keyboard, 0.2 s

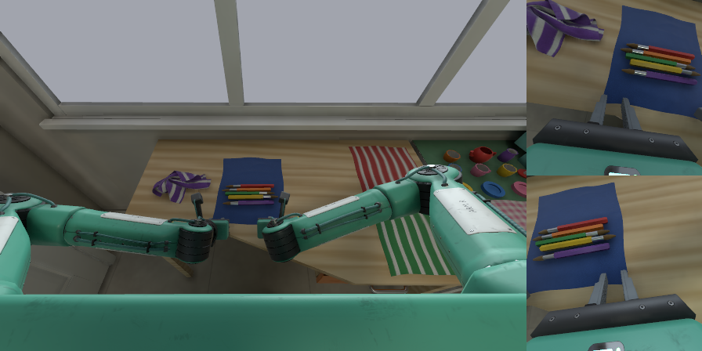R 40 627 304, 0 78 62, 100 -1 1, 25. L -151 625 298, 1 79 61, 100 -1 0, 27. Base. Head 0 52. Camera 1396, 0 79 61, 100 0 0

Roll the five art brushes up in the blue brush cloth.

R> d1 f1 L> f2 w1
